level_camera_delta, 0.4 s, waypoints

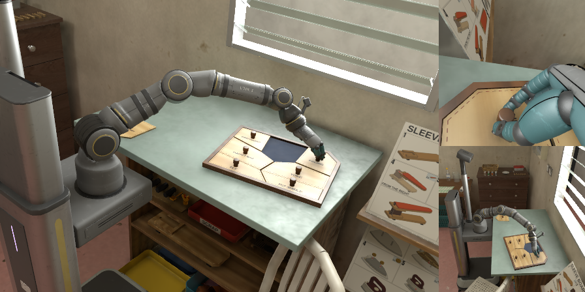R 363 690 1118, 44 87 22, 44 0 -90, 5, tips 12 28 105, 13 53 105, 6 37 53. Base. Camera 1588, 4 52 85, 100 -8 0

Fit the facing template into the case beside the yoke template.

R500501500500500499498t500500500i500501500m500500500 B500500500
